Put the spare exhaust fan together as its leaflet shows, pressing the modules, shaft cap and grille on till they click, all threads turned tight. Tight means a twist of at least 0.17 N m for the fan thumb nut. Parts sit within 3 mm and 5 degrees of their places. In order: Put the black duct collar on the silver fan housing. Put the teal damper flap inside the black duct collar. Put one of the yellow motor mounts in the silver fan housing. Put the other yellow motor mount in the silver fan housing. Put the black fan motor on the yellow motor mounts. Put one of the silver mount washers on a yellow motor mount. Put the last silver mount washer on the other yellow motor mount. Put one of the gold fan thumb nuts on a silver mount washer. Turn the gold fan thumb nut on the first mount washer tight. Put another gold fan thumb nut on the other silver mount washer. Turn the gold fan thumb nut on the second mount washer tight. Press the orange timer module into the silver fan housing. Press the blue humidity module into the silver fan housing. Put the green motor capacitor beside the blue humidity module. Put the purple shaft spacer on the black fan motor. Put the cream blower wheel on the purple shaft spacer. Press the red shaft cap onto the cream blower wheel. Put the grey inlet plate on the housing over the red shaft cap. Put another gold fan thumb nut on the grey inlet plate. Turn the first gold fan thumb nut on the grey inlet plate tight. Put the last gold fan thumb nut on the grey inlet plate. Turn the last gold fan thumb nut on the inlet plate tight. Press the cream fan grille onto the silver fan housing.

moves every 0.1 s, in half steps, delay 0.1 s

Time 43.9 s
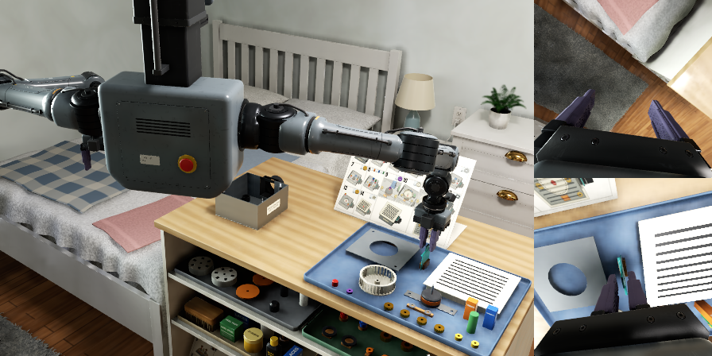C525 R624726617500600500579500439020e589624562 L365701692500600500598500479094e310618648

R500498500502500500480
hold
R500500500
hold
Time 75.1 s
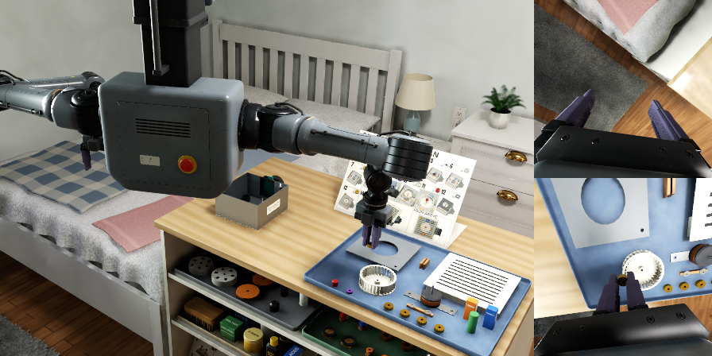C525 R575716610500600499581499441017e583619547 L365701692500600500598500479094e310619648

R435494586
R435492584500498502500
R435492584
R435492586
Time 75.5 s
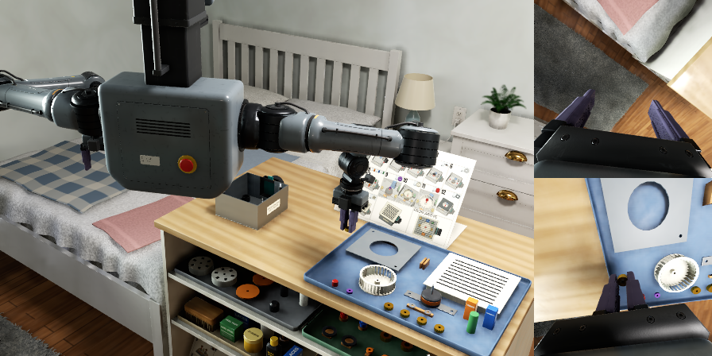C525 R563715627500600499581500442017e590621565 L365701692500600500598500479094e310619648

R435492586e513506629
R435492586e501498628
R437492587502498500500
R435494584
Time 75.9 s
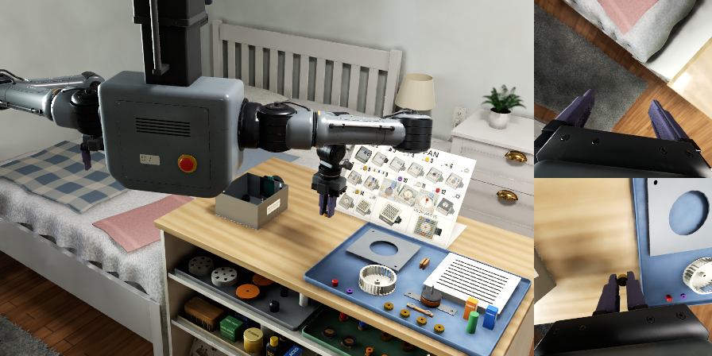C525 R549713646500600499581500442017e593623594 L365701692500600500598500479094e310618648

R433494584e469480624
R435492584e457456624 Le500498498
R437490587e450456611
R437492585500498500500e446476599
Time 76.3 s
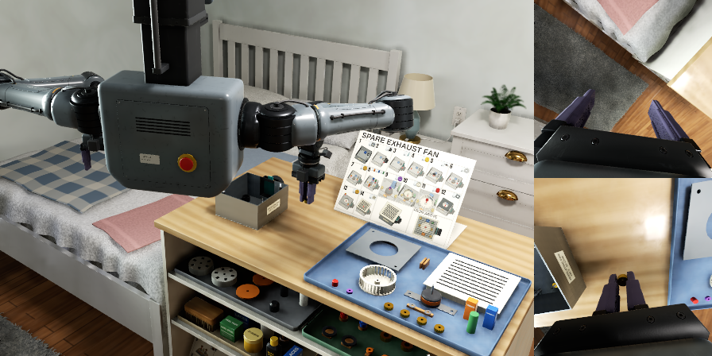C525 R535712665500600500582500442017e586618621 L365701692500600500598500479094e310618648

R435492584e439490593
R435494584e433484586
R435496584e425476582
R437496585e426482572
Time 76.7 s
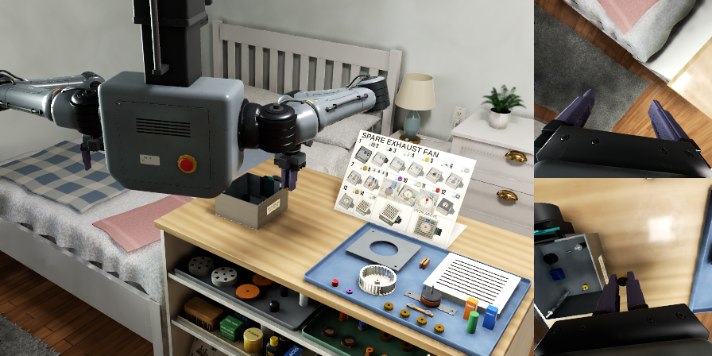C525 R519710687500600499582499443017e569612647 L365701692500600500598500479094e310618648

R437496585
R437500583
R446512571
R457526558502498500500
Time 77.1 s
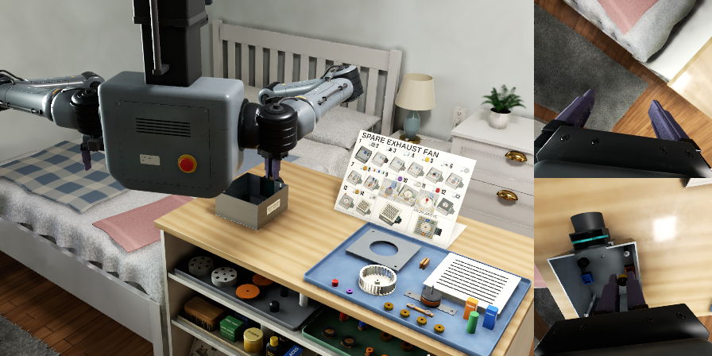C525 R507710703500600499582499443017e556612657 L365701692500600500598500479094e310619648

R472544536
R485560521
R496572508500500500500
R500574502
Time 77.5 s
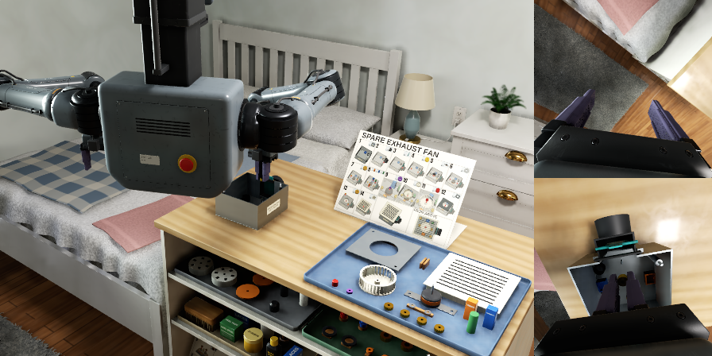C525 R500719712500600499583500444017e545618664 L365701692500600500598500479094e310619648

R500560500
R500542498
R502522500
R502508500
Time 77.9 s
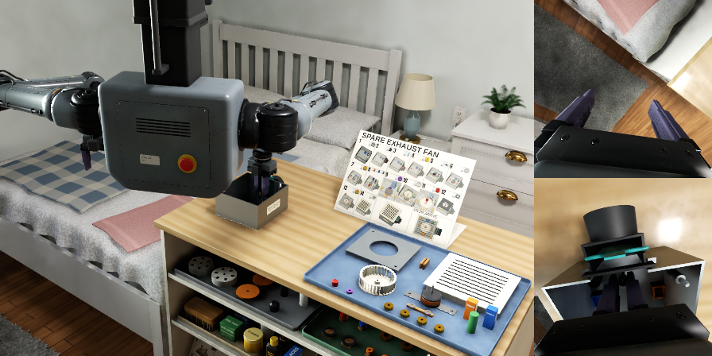C525 R500732713500600499583500444017e543627665 L365701692500600500598500479094e310619648

hold
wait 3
R500500500
R500502500
R500504500
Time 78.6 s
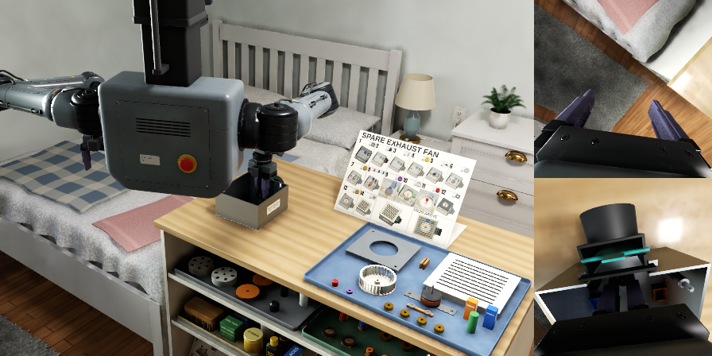C525 R500733713500600499583500444017e542627665 L365701692500600500598500479094e310619648

R500506500
R500508500
R500508500
R500508500
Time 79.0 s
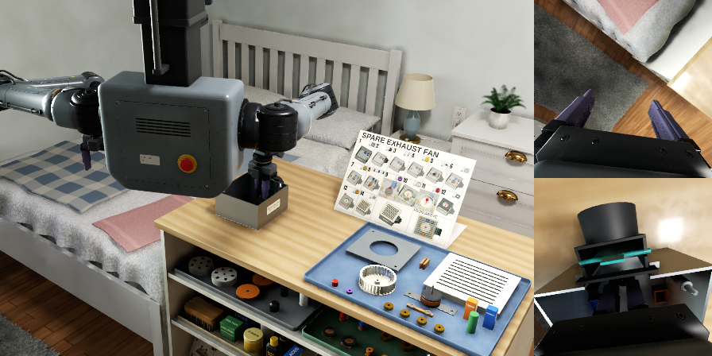C525 R500735713500600499583500444017e542628665 L365701692500600500598500479094e310619648

R500506500
R500504500
R500502502
hold
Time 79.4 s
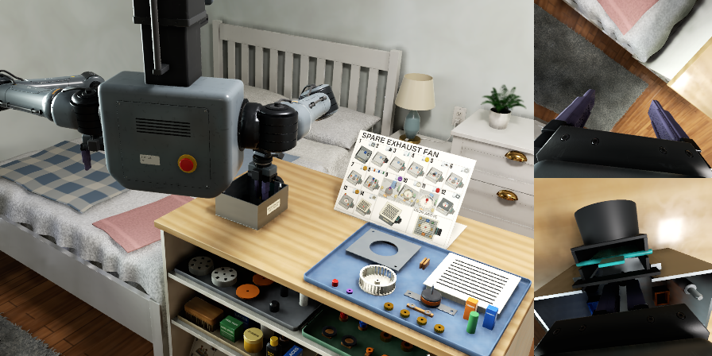C525 R500736713500600499583500444017e542629665 L365701692500600500598500479094e310619648

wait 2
R500504500
R500510500
R500516500
R500522500
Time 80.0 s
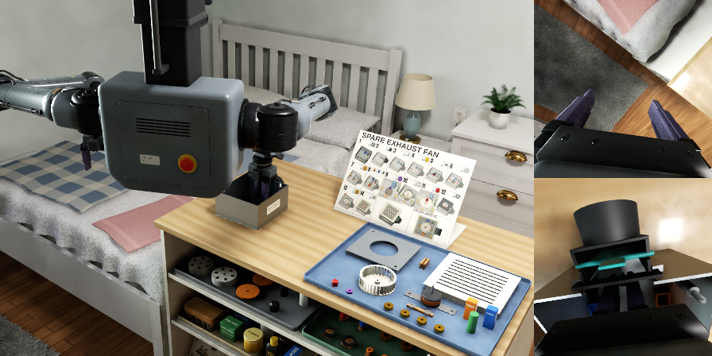C525 R500737713500600499583500444017e541630665 L365701692500600500598500479094e310619648

R500520500
R500516500
R500510500
R500506500
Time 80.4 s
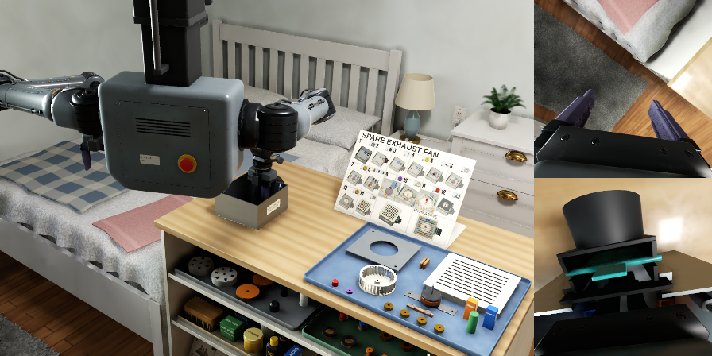C525 R500741713500600499583500444017e540632665 L365701692500600500598500479094e310619648

hold
hold
R500500500500500500510
R500500500500500500508
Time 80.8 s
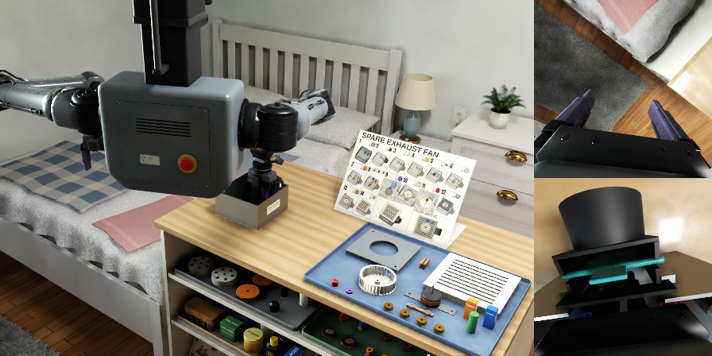C525 R500742713500600499583500444017e540633665 L365701692500600500598500479094e310619648

hold
hold
hold
hold
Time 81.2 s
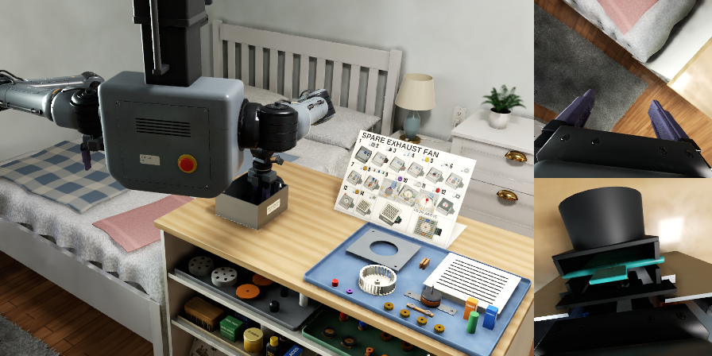C525 R500742713500600499583500444025e540633665 L365701692500600500598500479094e310619648

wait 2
R500488500
R500472500
R500446500
R500426500
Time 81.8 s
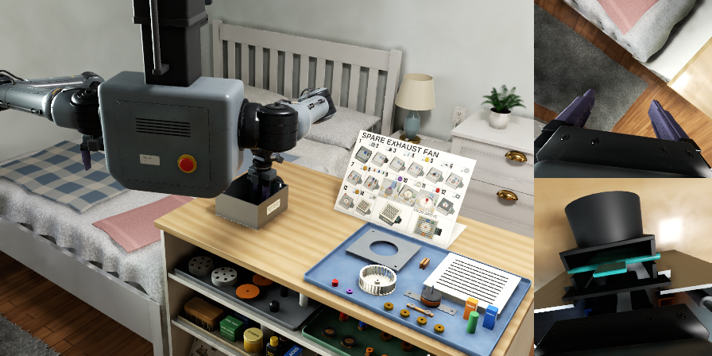C525 R500739713500600499583500444025e541631665 L365701692500600500598500479094e310619648

R500416500
R502414498
R509422488
R519434477500502500540
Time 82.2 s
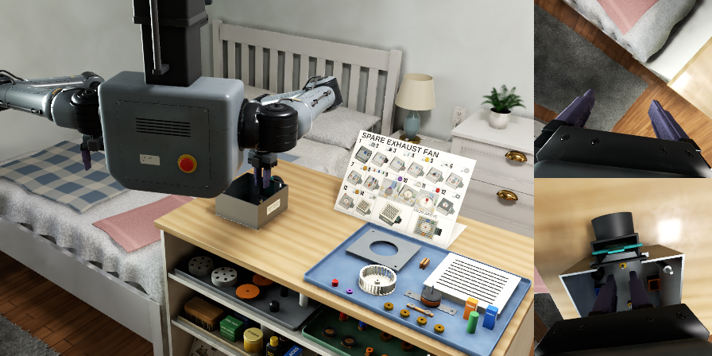C525 R500719712500600500583500444025e547619663 L365701692500600500598500479094e310619648

R536456460500502500540e550466471
R549474443498500500540e558460461
R560490429498500500540e563468453
R567498422e575486440
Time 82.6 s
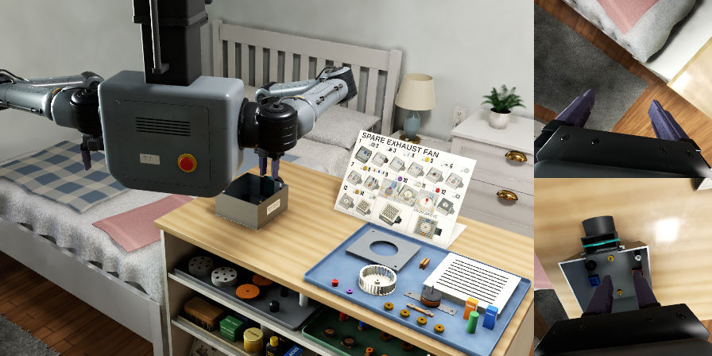C525 R507710704500600500582500443045e556612658 L365701692500600500598500479094e310619648

R569500420e574494434
R569504418
R569504420500502500500
R569506420
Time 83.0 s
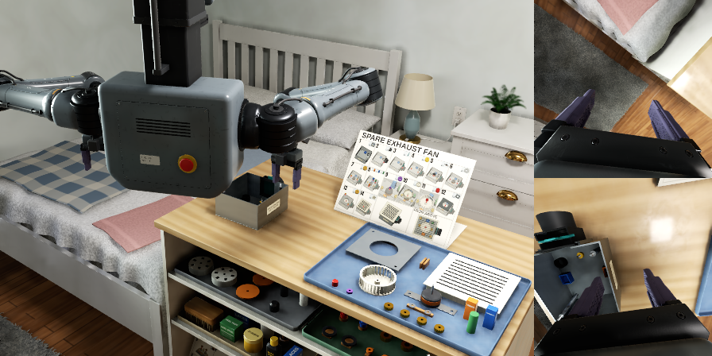C525 R522710686500600500582500443070e572610643 L365701692500600500598500479094e310619648

R569508418
R569508420
R571510420498502500500
R569510420
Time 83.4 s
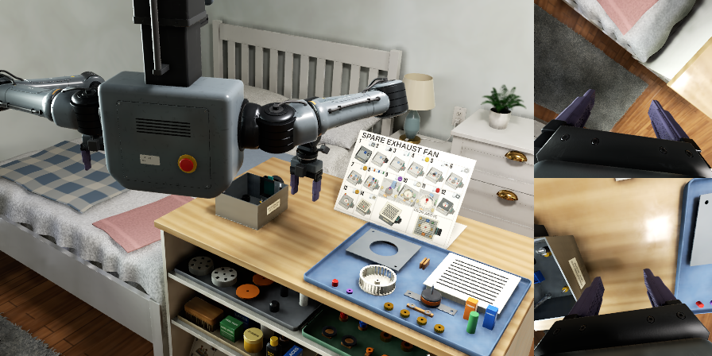C525 R537712668500600500582500442070e585613622 L365701692500600500598500479094e310619648

R569510420
R569510420
R569508420500502500500
R569508420
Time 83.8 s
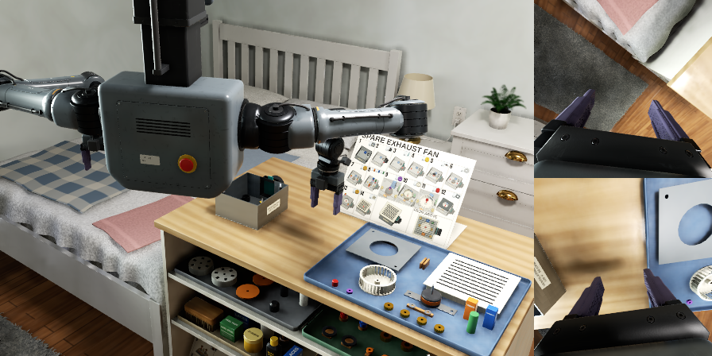C525 R552714650500600500581500442070e593618596 L365701692500600500598500479094e310619648

R569510420
R567510420
R569510420500502498500e474506386
R571510420e472482400
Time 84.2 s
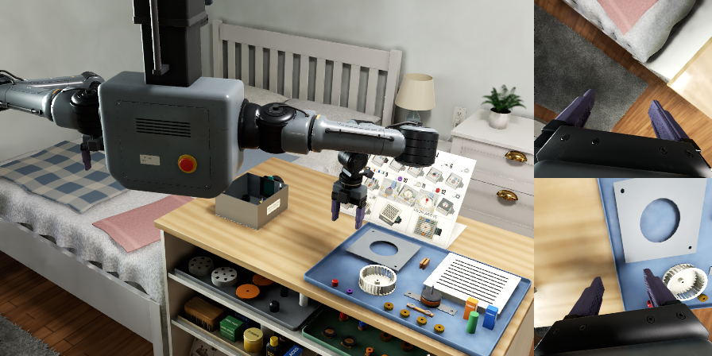C525 R567716632499600500581500441070e591625568 L365701692500600500598500479094e310619648

R571510420e469470412
R571508420e466478420
R569508420500502500500
R569510420
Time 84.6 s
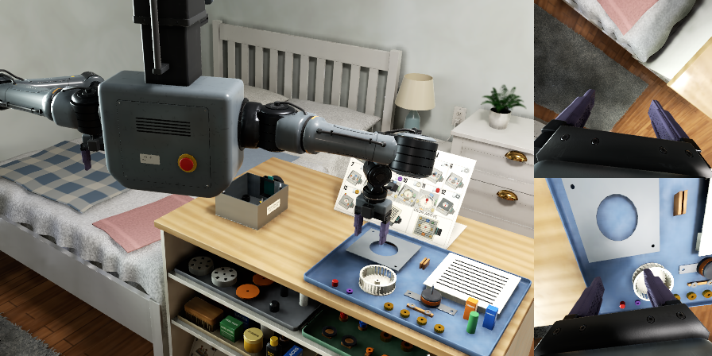C525 R582718614500600500580500441070e583620548 L365701692500600500598500479094e310619648

R569508420
R569508420e467490452
R569510420e470494460
R567510420500502498500e474496468
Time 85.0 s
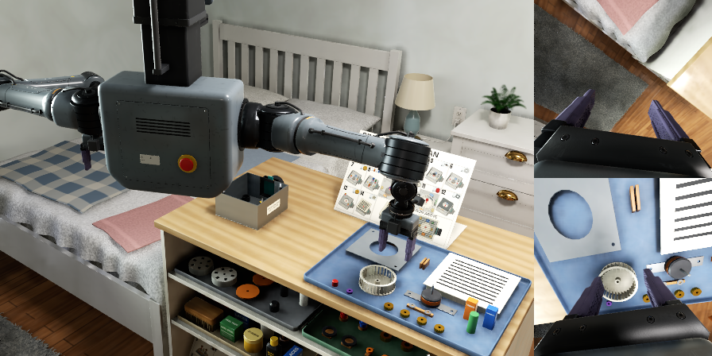C525 R597720596500600500580500440070e575617535 L365701692500600500598500479094e310619648

R569508420e479496477
R567508422
R554506439
R537504456
